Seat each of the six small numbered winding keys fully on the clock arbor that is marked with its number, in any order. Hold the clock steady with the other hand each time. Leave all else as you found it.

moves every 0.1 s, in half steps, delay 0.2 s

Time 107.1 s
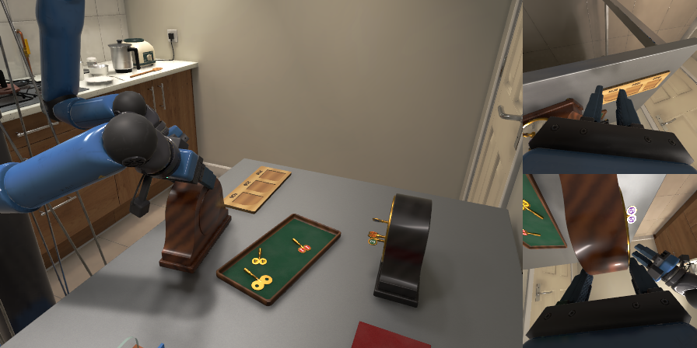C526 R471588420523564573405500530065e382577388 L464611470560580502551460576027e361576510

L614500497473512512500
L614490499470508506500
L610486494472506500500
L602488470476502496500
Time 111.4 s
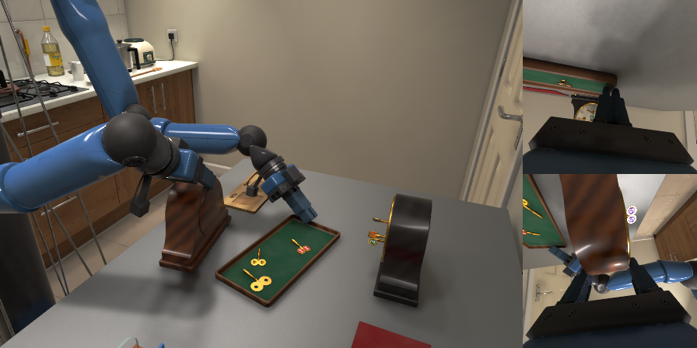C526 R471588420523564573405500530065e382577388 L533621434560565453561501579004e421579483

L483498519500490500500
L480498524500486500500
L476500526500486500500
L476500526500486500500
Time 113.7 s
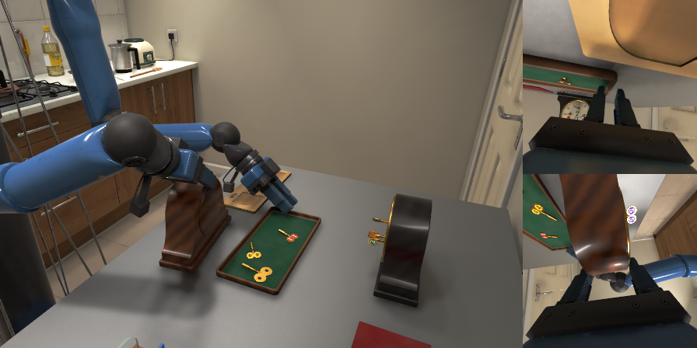C526 R471588420523564573405500530065e382577388 L522620446569564468542500591020e405583487

L488460447534520550500
L483474439539524559500
L483492439541524563500
L484508445538522557500
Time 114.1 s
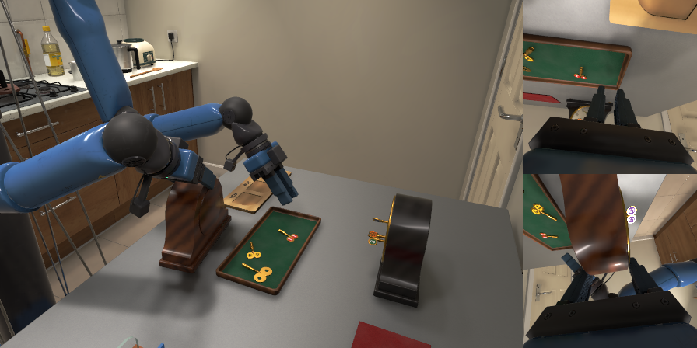C526 R471588420523564573405500530065e382577388 L520611438549583474551497586020e419580481

L487520457529518544500
L488530473520512531500
L493530486511506517500
L498526494505504508500
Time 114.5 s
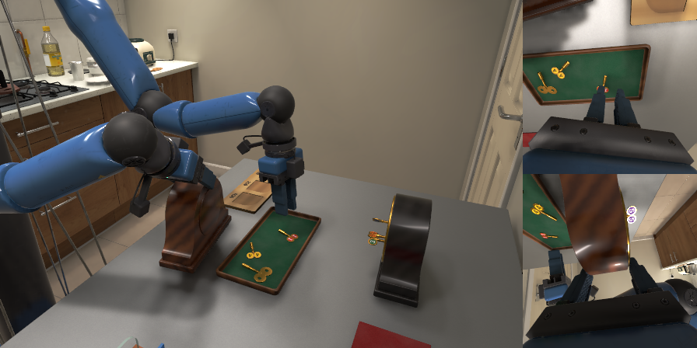C526 R471588420523564573405500530065e382577388 L517612426508600495565498576020e442565465

L500518498500502502500
L500510498
hold
hold
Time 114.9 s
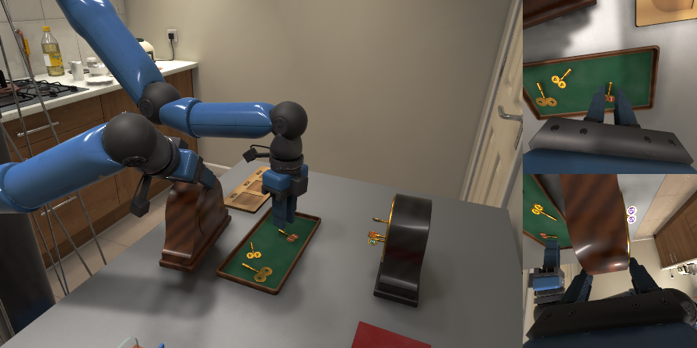C526 R471588420523564573405500530065e382577388 L516618425500600500568500573020e446561462

hold
L502508500500498500496
L502514500
L500520500500498500500
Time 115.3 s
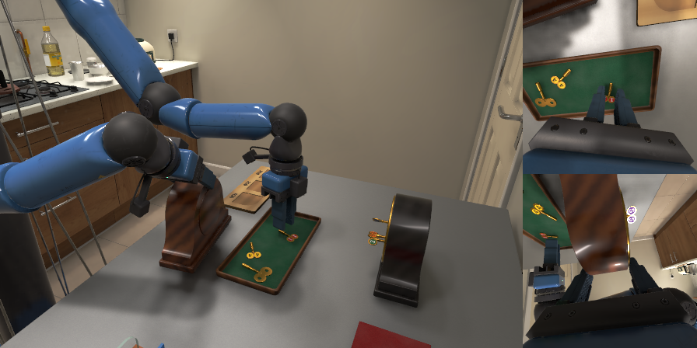C526 R471588420523564573405500530065e382577388 L516619424500600500568500573020e446561462

L500524500500498500500
L500520500
L500512500500500500484
L500506500
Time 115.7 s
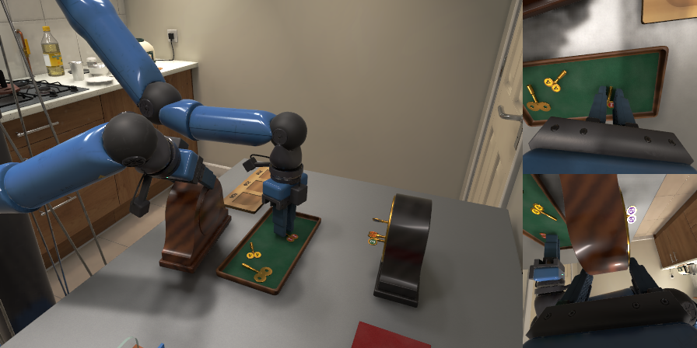C526 R471588420523564573405500530065e382577388 L516623424500600500567500575016e446561462

hold
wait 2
L500494498500498500500
L500488498500492500500
L500486496500468500500
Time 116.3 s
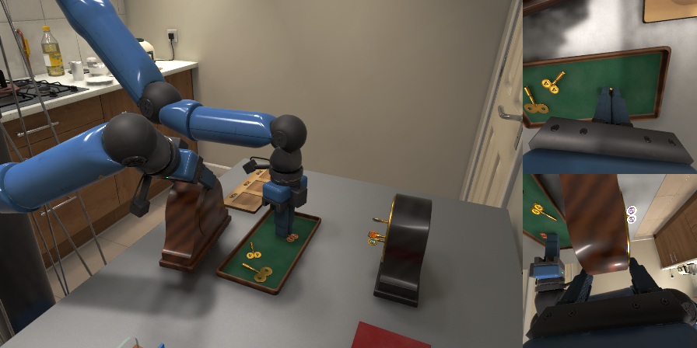C526 R471588420523564573405500530065e382577388 L516624424500600500567500575006e446561462

L498488494500440500500
L497492492500418500500
L497498492500406500500
L499498492500402500500
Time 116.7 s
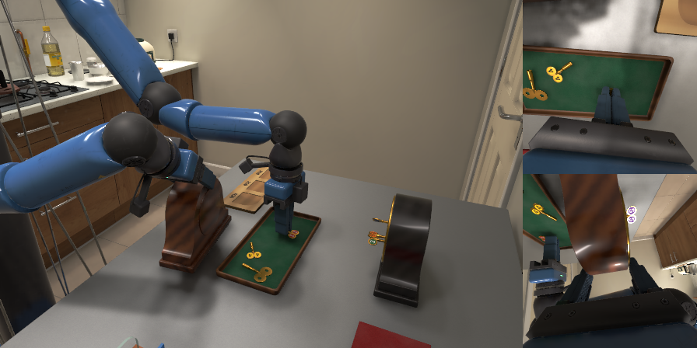C526 R471588420523564573405500530065e382577388 L516622424500600500546500589006e446561462

L501498492500400500500
L503500492500400500500
L503500492500400500500
L505498492500400500500
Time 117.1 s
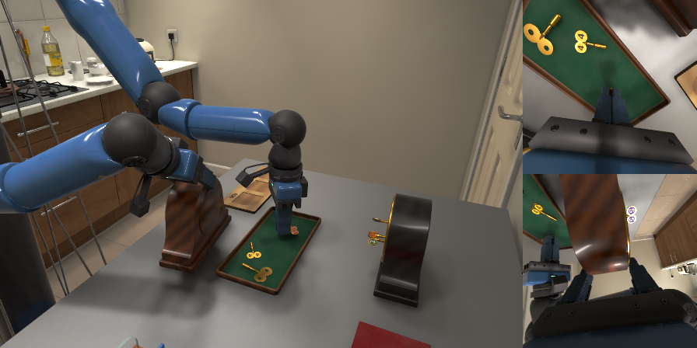C526 R471588420523564573405500530065e382577388 L516621422500600500474500596006e446560461

L508500493500400500500
L508500495500400500500
L508500497500404500500
L508506499500426500500
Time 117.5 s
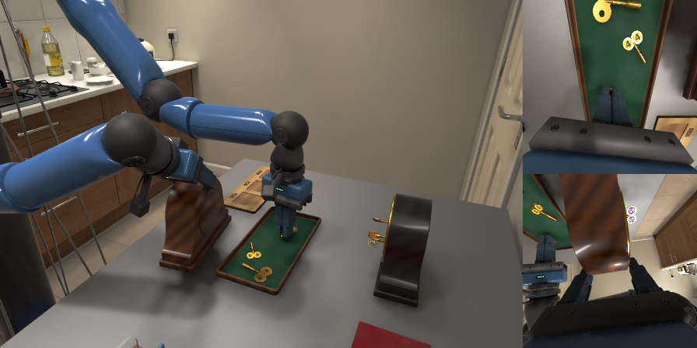C526 R471588420523564573405500530065e382577388 L517621420500600500414500551006e448558459

L506512500500450500500
L502514500500474500500
L500512500500492500510
hold
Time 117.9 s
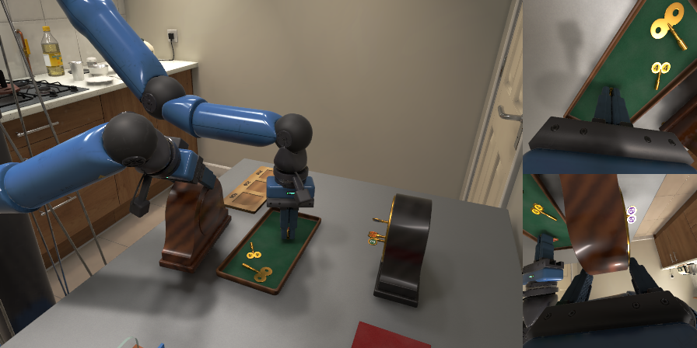C526 R471588420523564573405500530065e382577388 L518623420500600500400500496006e449557459

L500502500
hold
hold
hold
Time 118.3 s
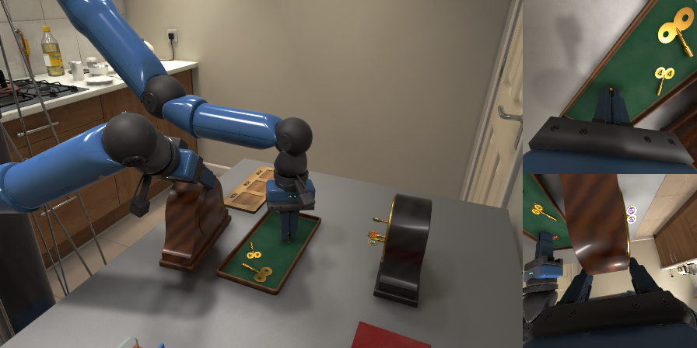C526 R471588420523564573405500530065e382577388 L518624420500600500400500492006e449556459

L500498500
L500492500500502500500
L500484500498506500500
L500478500492524501500
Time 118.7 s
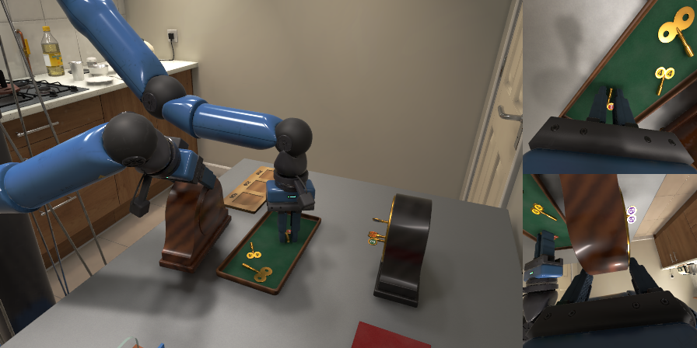C526 R471588420523564573405500530065e382577388 L518624420500600500400500493016e449557459

L498478500488544499523
L498480500482564497500
L496486500478580496500
L496490500475584492500
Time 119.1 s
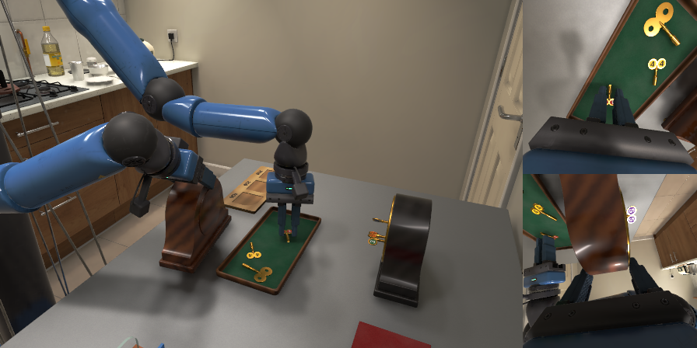C526 R471588420523564573405500530065e382577388 L518620420499600495401500511016e448559461

L496490498473586488500
L498492500473586482500
L498496500472584476500
L498498500474582472500
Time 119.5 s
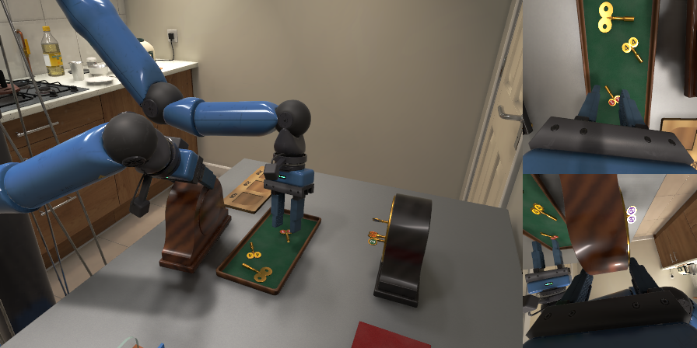C526 R471588420523564573405500530065e382577388 L517617420497597477427513567039e446562466

L500494500474580468500
L500494502473578464500
L502492502473576458500
L500490504472574454500
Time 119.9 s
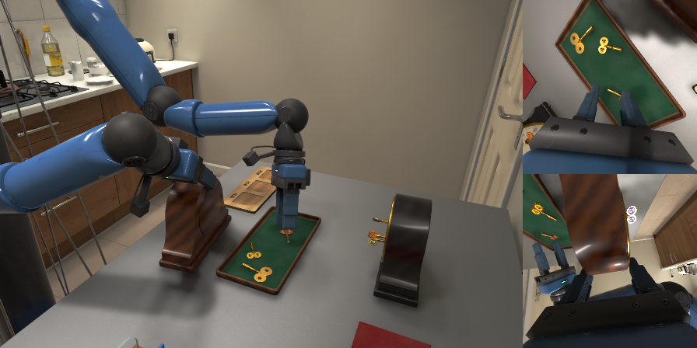C526 R471588420523564573405500530065e382577388 L517616420496591460485539591039e444565471

L502488504474572450500
L502490504476570444500
L502492506475566440500
L503498508477562438500
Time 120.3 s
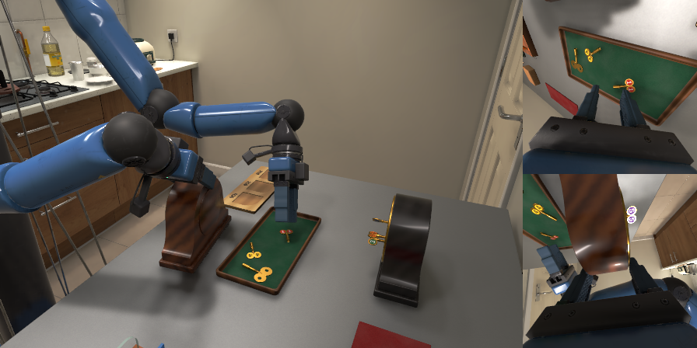C526 R471588420523564573405500530065e382577388 L517614421499582443549550571039e441569476

L503500510479558435500
L503506508482548443500
L502512506486538453500
L502520506492524469500
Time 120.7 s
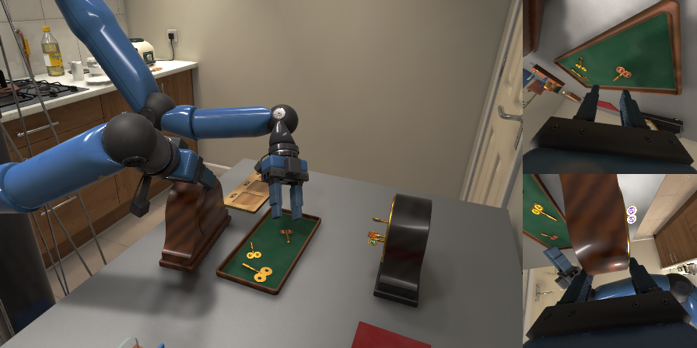C526 R471588420523564573405500530065e382577388 L518613423504570429593524528039e437572481

L500522504497510484500
L500518500500504494500
L500512498
L500504500
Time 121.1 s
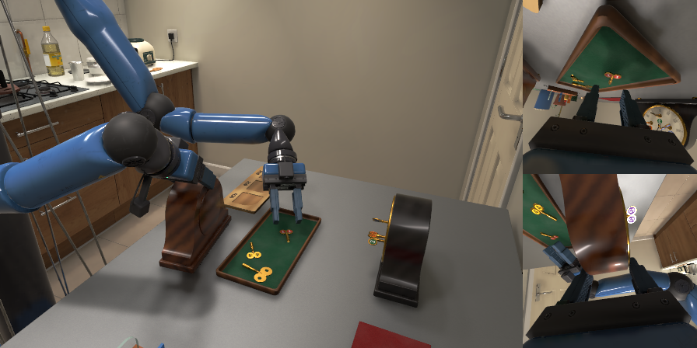C526 R471588420523564573405500530065e382577388 L518617424506563423600501508039e436572483

hold
L500500500
hold
L500502500
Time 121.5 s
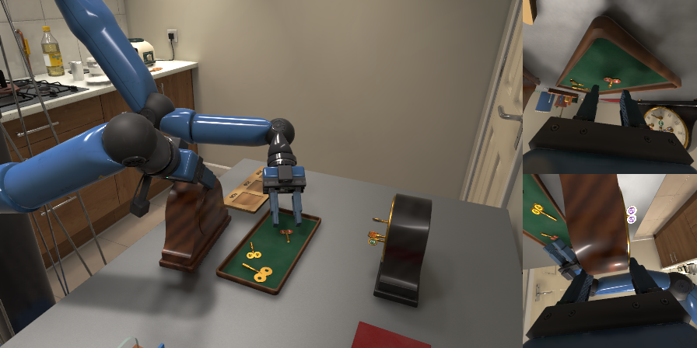C526 R471588420523564573405500530065e382577388 L518618424506563423600500507039e437572483

L500508500
L500514498
L500516498
L500516500
hold
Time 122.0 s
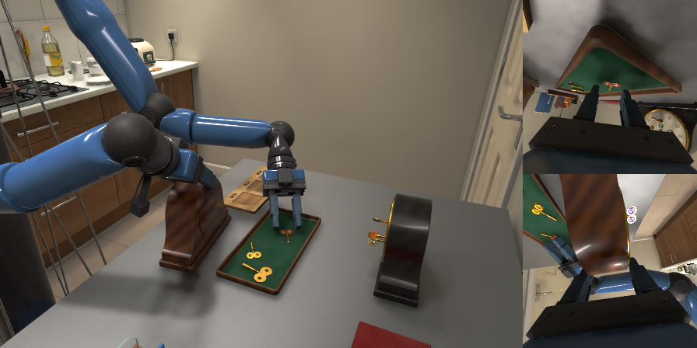C526 R471588420523564573405500530065e382577388 L518621423506563423600500507039e437572483

L500502500
L500502498500500500486
hold
hold
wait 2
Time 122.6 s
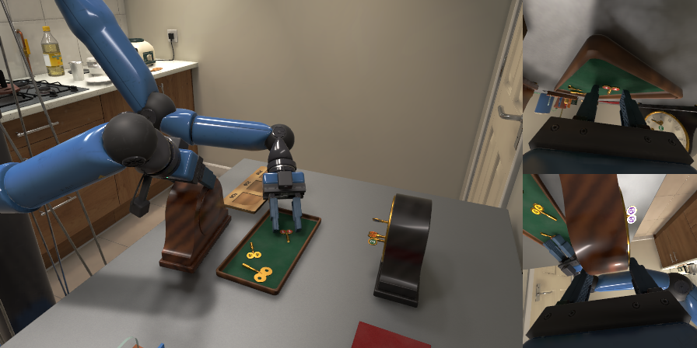C526 R471588420523564573405500530065e382577388 L518622423506563422600500507039e437572483

hold
L500500500
L500490500500500500494
L500478500
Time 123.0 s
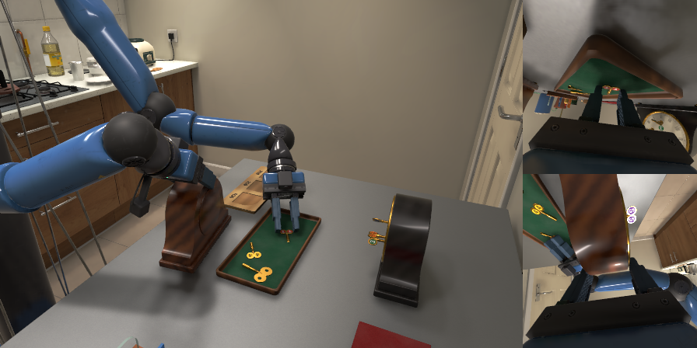C526 R471588420523564573405500530065e382577388 L518622423506563422600500507029e437572483

L500470500
L500472500
L500484500
hold
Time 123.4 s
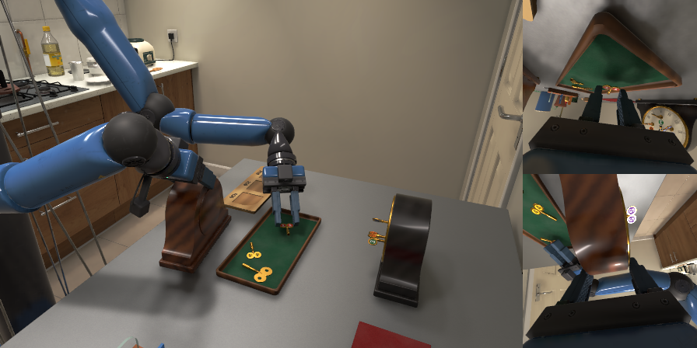C526 R471588420523564573405500530065e382577388 L518617424506563423600500508029e436572483

hold
L489496515504496506490
L477490536509492509500
L458482561513486515500
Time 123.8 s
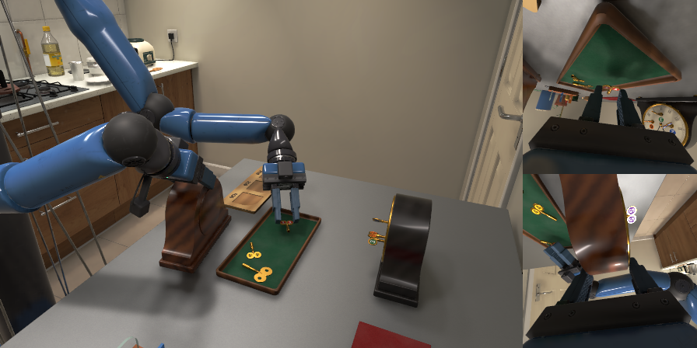C526 R471588420523564573405500530065e382577388 L518616424506563423600501508029e436572483

L444476582520480521500
L433474593522474522500
L425474592522468520500
L411484569521462518500
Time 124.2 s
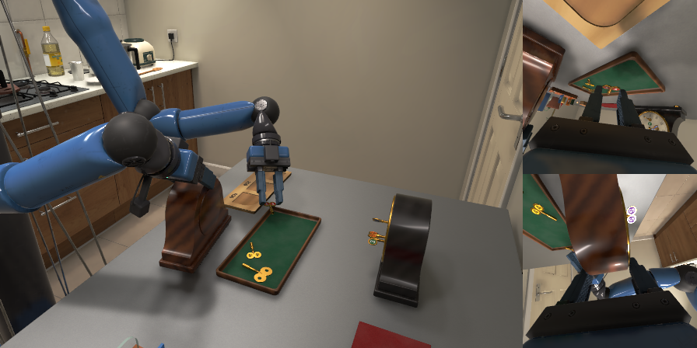C526 R471588420523564573405500530065e382577388 L508611439507573432597511522029e426577487

L401492544521456516500
L391494520515448511500
L386490505508442503500
L392478498500440498500
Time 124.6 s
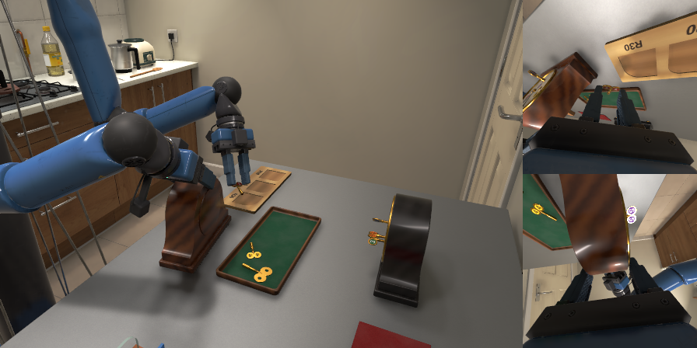C526 R471588420523564573405500530065e382577388 L488608453517584448583516553029e406583490

L401468493490442495500
L418474472483450491500
L434484451479462492500
L449494432479472494500
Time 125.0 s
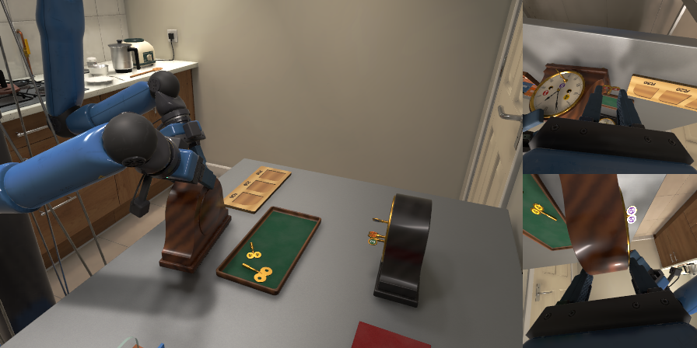C526 R471588420523564573405500530065e382577388 L464603452540582459552517584029e372582496

L458502421479478494500
L461506413477480494500
L463506407476482496500
L477504411478486498500
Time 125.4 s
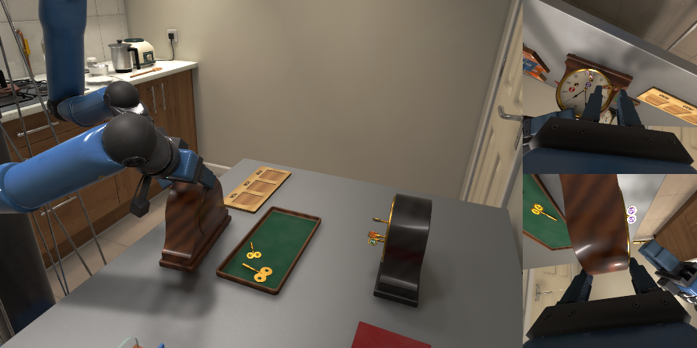C526 R471588420523564573405500530065e382577388 L453601437553573457534528590029e365576514

L494502424482490497500
L512502449488494499500
L524502472
L523500488498498500500
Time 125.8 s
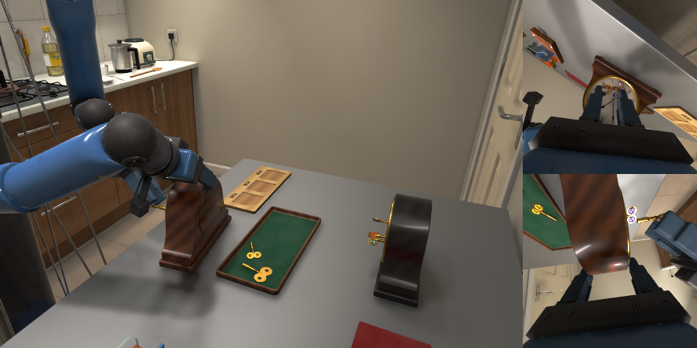C526 R471588420523564573405500530065e382577388 L450602419560564452526540588029e379579518

L516500495
L508498497500500500500
L502498500
hold
